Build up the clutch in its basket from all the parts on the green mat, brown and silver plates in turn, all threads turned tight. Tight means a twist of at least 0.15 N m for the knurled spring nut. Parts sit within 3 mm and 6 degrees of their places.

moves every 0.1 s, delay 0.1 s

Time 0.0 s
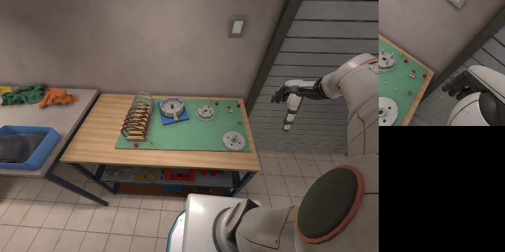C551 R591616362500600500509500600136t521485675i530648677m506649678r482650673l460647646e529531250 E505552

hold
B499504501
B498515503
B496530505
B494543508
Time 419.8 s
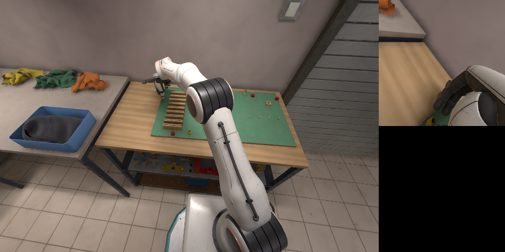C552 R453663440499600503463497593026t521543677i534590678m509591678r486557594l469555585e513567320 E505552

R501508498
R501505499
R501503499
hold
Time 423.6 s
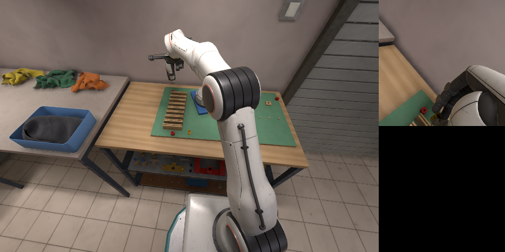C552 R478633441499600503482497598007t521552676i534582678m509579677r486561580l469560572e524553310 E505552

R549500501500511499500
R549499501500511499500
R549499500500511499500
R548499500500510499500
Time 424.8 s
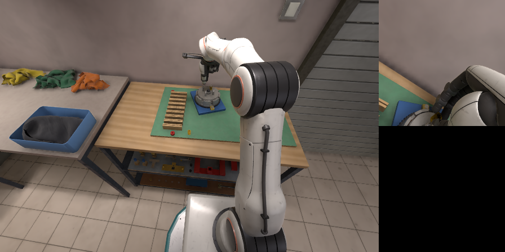C552 R520636443501600502515497599007t521552676i534582678m509579677r486561580l469560572e535549308 E505552

hold
hold
R501500498
R501501498
R501504498
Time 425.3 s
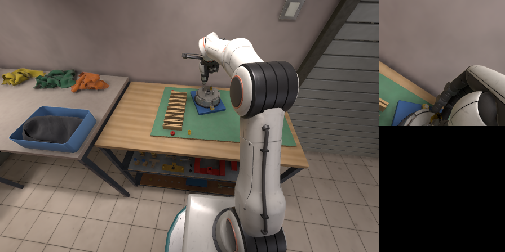C552 R520636443501600502515497599007t521552676i534582678m509579677r486561580l469560572e535549307 E505552

R501507497501500501500
R501510498
R501510499
R501511499
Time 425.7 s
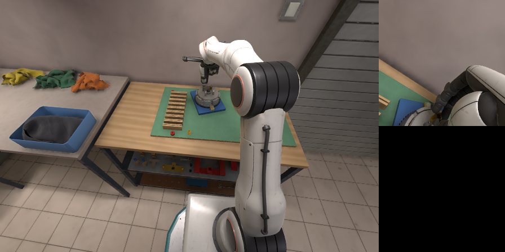C552 R520639442500600503515497599007t521552676i534582678m509579677r486561580l469560572e535549307 E505552

R501511499
R501512499
R501512499
R501508499
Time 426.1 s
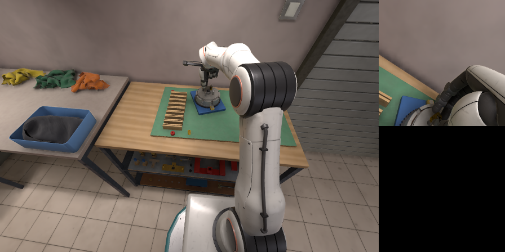C552 R520645442500600503515497599007t521552676i534582678m509579677r486561580l469560572e535550309 E505552

R501504500
hold
hold
R501499499
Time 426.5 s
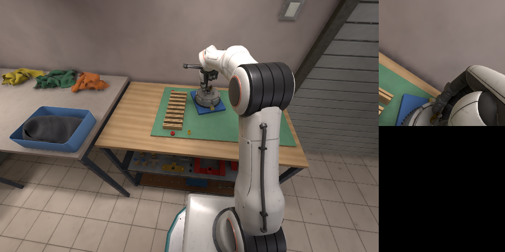C552 R520648442500600503515497599007t521551676i534581678m509579677r486561580l469560572e535550310 E505552

hold
Rt501507498i499496498m500498499
Rt500502500i500499500m500499500
Rt500499500i500501500m500501500
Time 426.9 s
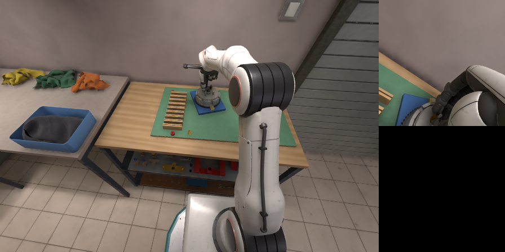C552 R520648442500600503515497599008t521551676i534582678m509579677r486561580l469560572e535550310 E505552

Rt500499500i500501500
Rt500499500i500502500m500502500
Rt500498500i500503500m500503500
Rt500496500i500504500m500506500r500499502l500499502
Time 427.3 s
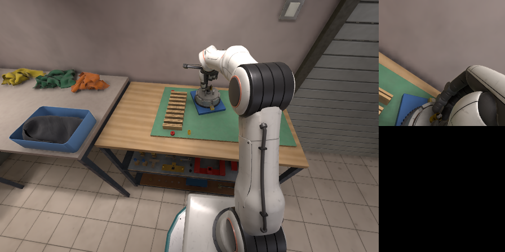C552 R520648442500600503515497599013t521549677i534584678m509581677r486561580l469560572e535550309 E505552

Rt500496500m500506500r500498506
Rt500498500r500498505l501497507
Rm500502501r500498509l502496506
Rl501498507
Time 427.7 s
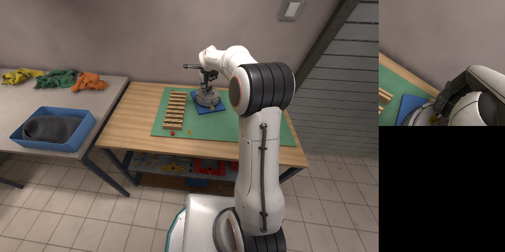C552 R520648442500600503515497599021t521545677i534587678m509587677r486558587l469556578e535550309 E505552

Rr500499506l501499505
Rl500500504
Rr500500502
hold
R501498499t500498500i500503500m500503500
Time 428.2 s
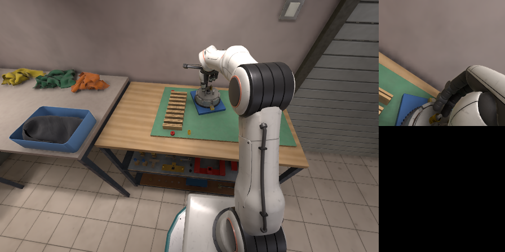C552 R520648442500600503515497599021t521545677i534587678m509587678r486557593l470555584e535550309 E505552

R501495499
R501490499t500498500
R503484500500501500500
R507480501500502500500
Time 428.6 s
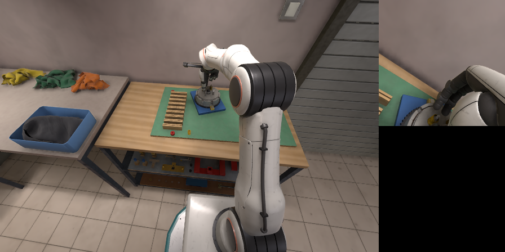C552 R521644442500600503516497599026t521543677i534590678m509590678r486557593l470555584e535550309 E505552

R516479503500505500500
R526482504500508500500
R537488507500511500500
R545494509500513500500
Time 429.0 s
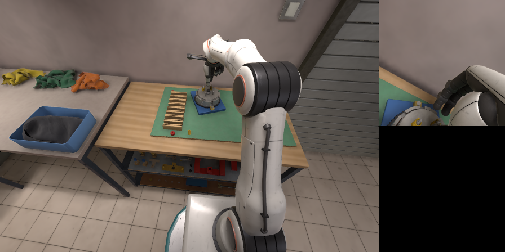C552 R532637445501600503527497596026t521543677i534590678m509590678r486557593l470555584e537550309 E505552

R548497510500514500500
R551499510500515499500
R551499510500515499500
R550499510500515499500
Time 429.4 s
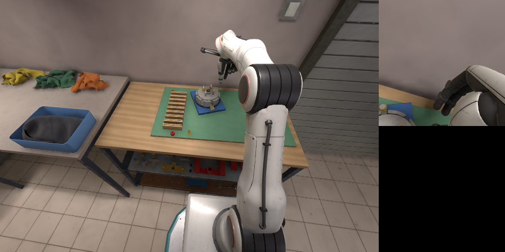C552 R553637450501600502548498588026t521543677i534590678m509590678r486557593l470555584e542554314 E505552

R551499511500515499500
R551499511500515499500
R550500510500515499500
R549501510501515499500
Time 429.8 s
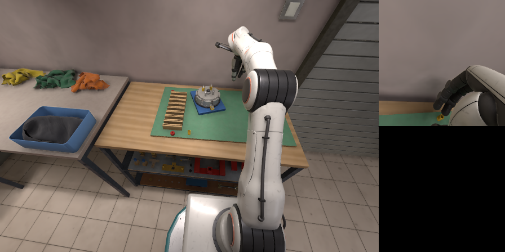C552 R576636455501600502567498575026t521543677i534590678m509590678r486557593l470555584e548563322 E505552

R544508509501514499500
R538516508500512499500
R528526506500508498500
R520531504500505498500
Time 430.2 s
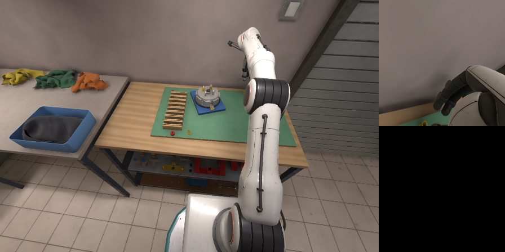C552 R592643459502600501579498562026t521543677i534590678m509590678r486557593l470555584e553575331 E505552

R510530502501503499500
R505526500501502499500
R502517499
R500509499
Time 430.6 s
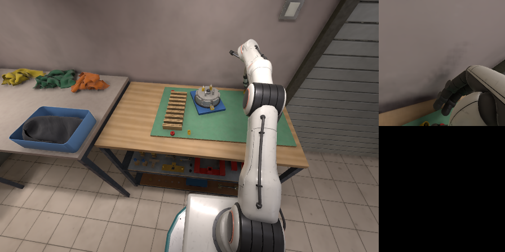C552 R596655459503600501581497559026t521543677i534590678m509590678r486557593l470555584e555579333 E505552

R499502499
hold
hold
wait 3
R499499499
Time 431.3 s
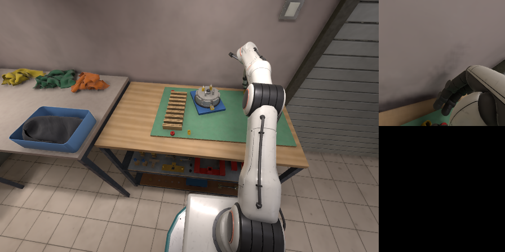C552 R595656459503600502581497559026t521543677i534590678m509590678r486557593l470555584e554579333 E505552

hold
hold
hold
R500501499
R500503499
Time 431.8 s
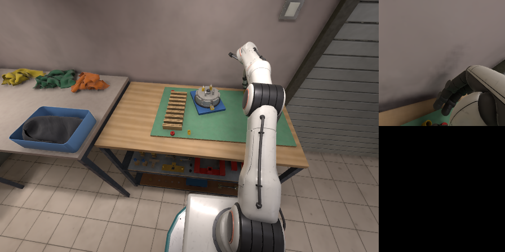C552 R595656459503600502581497559026t521543677i534590678m509590678r486557593l470555584e554579333 E505552

R500506499
R500509499500500501500
R499512499
R499513499
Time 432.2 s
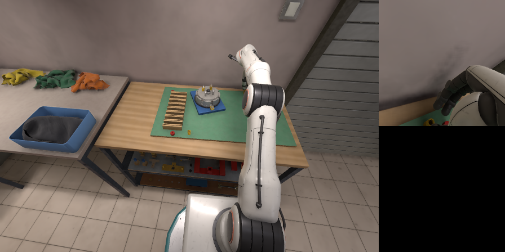C552 R595660459502600502581497559026t521543677i534590678m509590678r486557593l470555584e555580333 E505552

R499512499
R500511499
R500509499
R500507499
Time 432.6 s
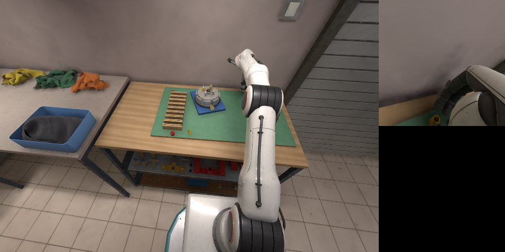C552 R595666459502600501581497559026t521543677i534590678m509590678r486557593l470555584e555582334 E505552

R500504499
hold
R500500499
hold
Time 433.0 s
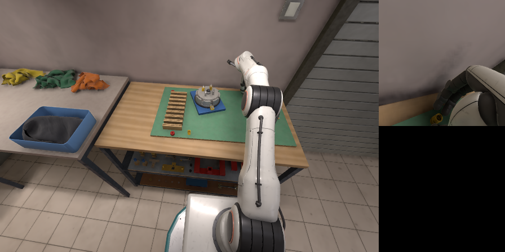C552 R595667459502600502581497559026t521543677i534590678m509590678r486557593l470555584e555582334 E505552

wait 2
Rt500506500i500495500m500494500
hold
Rt500505500i500495500m500494500
Rt500505500i500495500m500494500
Rt500504500i500495500m500494500
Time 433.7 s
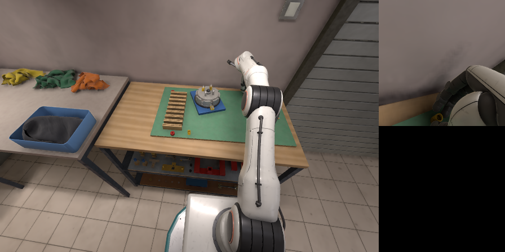C552 R595667460502600502581497559014t521549677i534585678m509584678r486557593l470555584e555582334 E505552

Rt500505500i500495500m500494500
Rt500500499i500494500m500500499
Rt500504499i499499500m500497499
Rt501508498i499498499m499495498r500500499l501500499
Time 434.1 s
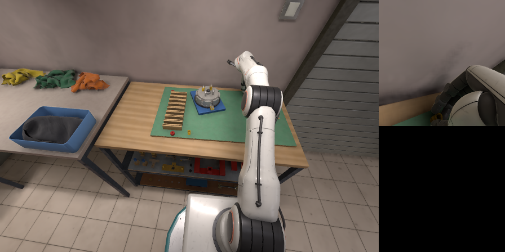C552 R595667460502600502581497559009t521549677i534579679m509581679r486557593l470555584e555582334 E505552

Rt501510497r500500496l501501496
hold
Ri499497499r500500496l501501496
Rt500507498i499496498r500500496l501501497
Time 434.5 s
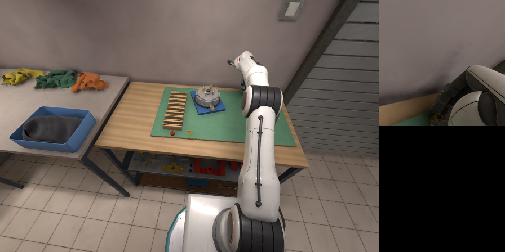C552 R595667460502600502581497559007t522552676i534581679m509580679r486557590l470556581e555582334 E505552

Rr500500496l500501497
Rr500501496l500501497
R500496499m500495498r499501496l500501497
R500492499
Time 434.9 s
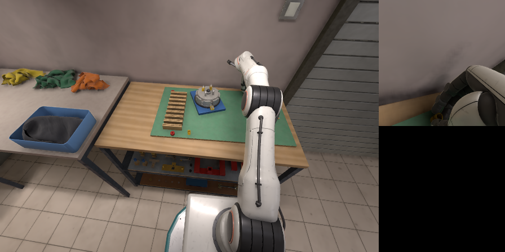C552 R595667459502600502581497559007t522552676i534580678m508580679r486557585l470557577e555582334 E505552

R500485499r499501497l500501497
R498477498
R496467497500499500500
R494459496r500502499
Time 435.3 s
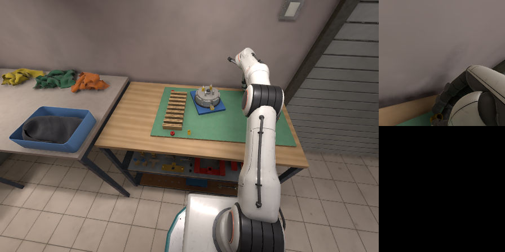C552 R594660459502600502581497559007t522551676i534580678m509580679r486559581l469559573e554578332 E505552

R491454495500498500500
R486454493500497500500
R480459490500497500500r500501499
R473470487499496500500
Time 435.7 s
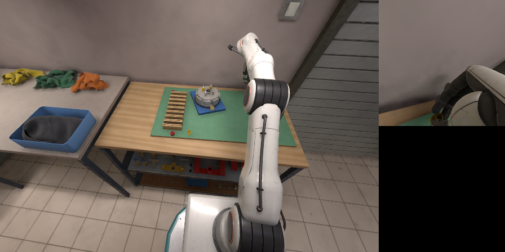C552 R589640457502600503578497562007t522551676i534580678m509580679r486560580l469559573e551569327 E505552

R466480485499494500500t500509498i499496499
R459490482500493500500t500510497m500494497
R455496479500492501500t499507498i499497499m500495498
R452499478499492501500
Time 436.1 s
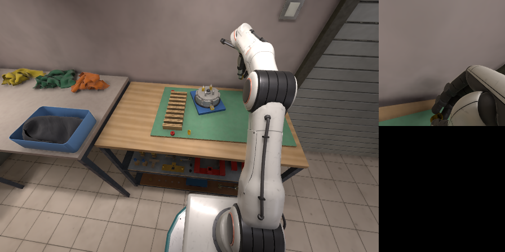C552 R573633450502600503572496569007t522552677i534580678m509580679r486561580l469559573e545557317 E505552

R452499478499492500500t499508498i499496499
R452500478499492500500t500509497m500494497
R455500479499492501500t500511497i499495498
R457501480500493501500
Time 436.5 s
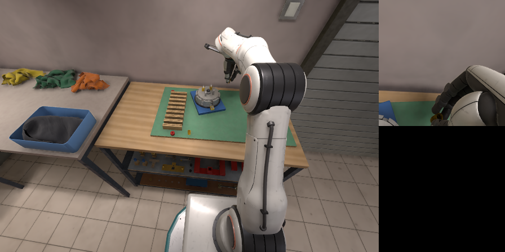C552 R555633442503600503564496576007t521551677i534580678m509580679r486561580l469559573e540550309 E505552

R463502483500494501500t500510497
R471503487499495501500t500509498i499497499m499495498l500501499
R483504492499497501500t500510497i499496499m499494497
R492504495499498501500
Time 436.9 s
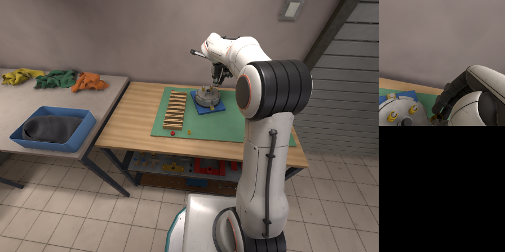C552 R537632437502600503556496583007t521551677i533580678m509579678r486561580l469559572e536543305 E505552

R498502498t500507498i500497499m500496498
R500500499l501500501
R501499499500500501500
R501499499i499497499
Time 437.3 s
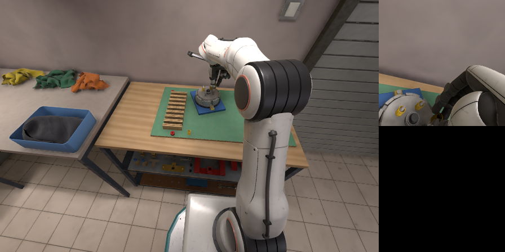C552 R536636434502600502555497583007t521551677i534580678m509580678r486561580l469560572e535545302 E505552

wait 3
R501499499
hold
hold
R501500499
R501502498
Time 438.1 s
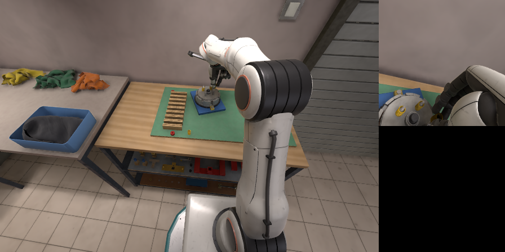C552 R536636434501600502555498583007t521551677i534580678m509580678r486561580l469560573e535545302 E505552

R501505498
R501507498
R501509499501500499500
R500510499
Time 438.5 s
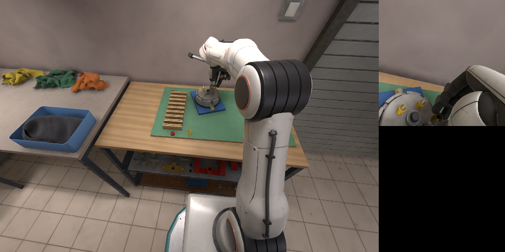C552 R536638433501600502555498583007t521551677i534580678m509580678r486561580l469560573e535546303 E505552

R500512499
R501512499
R501512499
R501511499
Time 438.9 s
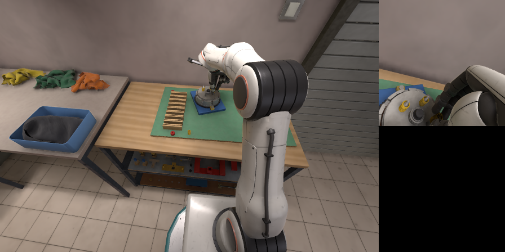C552 R536644433502600503555497583007t521551677i534580678m509580678r486561580l469560573e535547304 E505552

R501508499
R502504499t499509498i499496499m500495498
R502502499t499510497
Rt499511497m500495498
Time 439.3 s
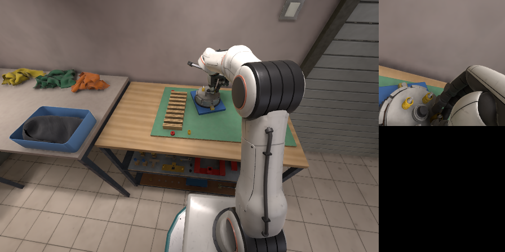C552 R536648433502600503555496583007t521551677i534580678m509579678r486561580l469560573e535547305 E505552

hold
hold
Rt500505498i500498499m500498499
Rt501500500i500499500m499500500
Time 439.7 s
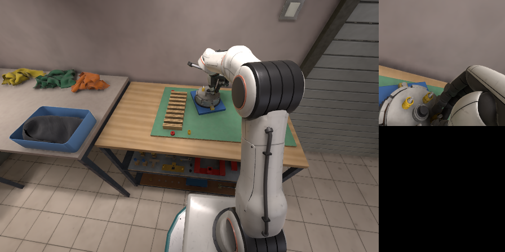C552 R536648433502600503555496583008t521551677i534580678m509579678r486561580l469560573e535547305 E505552

Rt500499500i500501500m500501500
Rt500499500i500502500m500502500
Rt499499500i500503500m500503500
Rt499498500i500503500m500503500
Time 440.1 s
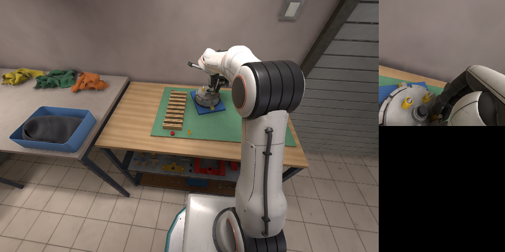C552 R536648433502600503555496583012t521548677i534582678m509581678r486561580l469560573e535547305 E505552

Rt500495499i500506500m500507500r500499502l501497503
Rt500496500r500497509l500498504
Rt500499500r500499507l501497508
Rr500499504l500499505
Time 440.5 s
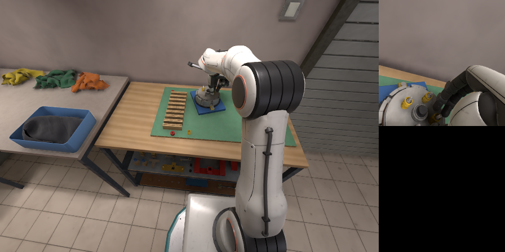C552 R536648433502600503555496583023t521544677i534588678m509588678r486558587l469557578e535547305 E505552

Rr500500503
Rl500500502
Rr500500503l501500502
Rr500500503l501500502
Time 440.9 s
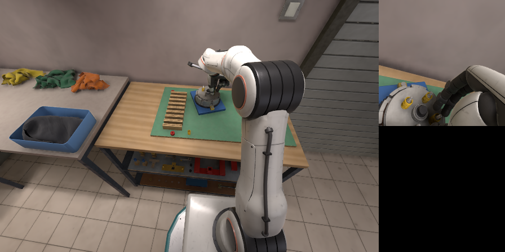C552 R536648433502600503555496583022t521545677i534588678m509588678r486558590l469556582e535547305 E505552

Rl501500502
R501497499t501498500i500502500m500502500r500499502l500500502
R501493499r500499502l500499502
R500487498
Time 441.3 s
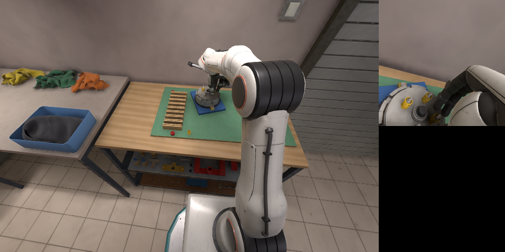C552 R536647433502600503555496583025t521544677i534589678m509590678r486557593l469556584e535547305 E505552

R499482496
R495479491500498500500
R491480484500495501500
R486485474500493501500
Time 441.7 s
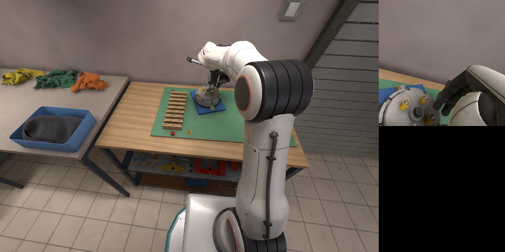C552 R533639429502600503552496585026t522543677i534590678m509590678r486557594l469555585e535543299 E505552

R480491466499491500500
R476495460499489500500
R475498458500488500500
R475499457499488501500
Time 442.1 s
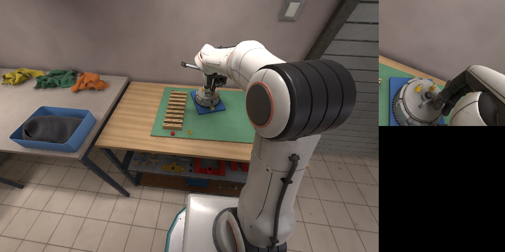C552 R525636416502600504541496591026t522543677i534590678m509590678r486557594l469555585e536538288 E505552

R475500457499488501500
R474500457499487501500
R474499457499488501500
R474499457498488501500
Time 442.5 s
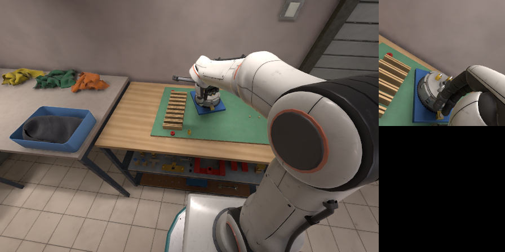C552 R514633399501600504522496597026t522543677i534590678m509590678r486557594l469555585e538530274 E505552

R475501458498488501500
R477506461499489501500
R480513466499490501500
R484522474498492501500
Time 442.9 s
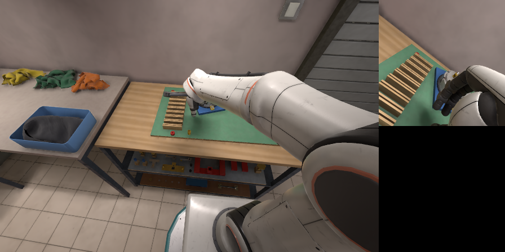C552 R503635382500600504506496600026t522543677i534590678m509590678r486557594l469555585e541529260 E505552

R489530482498495501500
R493532488499497501500
R496528493
R498521496500499500500
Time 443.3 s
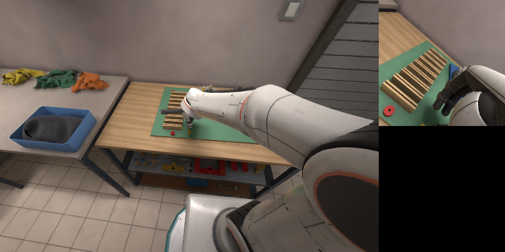C552 R499648374500600503498497600026t522543677i534590678m509590678r486557594l469555585e541529259 E505552

R500513498
R501506499
hold
hold
